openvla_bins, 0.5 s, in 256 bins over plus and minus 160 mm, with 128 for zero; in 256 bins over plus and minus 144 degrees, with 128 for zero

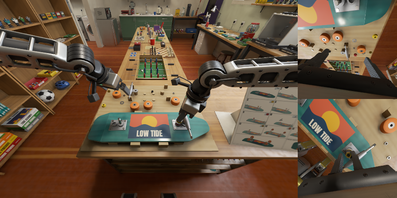R 136 74 424, -17 68 72, 47 -58 66, 26. L -152 -42 464, 14 31 94, -95 -22 22, 110. Base. Head 0 45. Camera 468, 0 -71 -71

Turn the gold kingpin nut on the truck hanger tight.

128 128 128 133 102 96 60 128 128 128 128 128 128 255 128 128 128 128 128
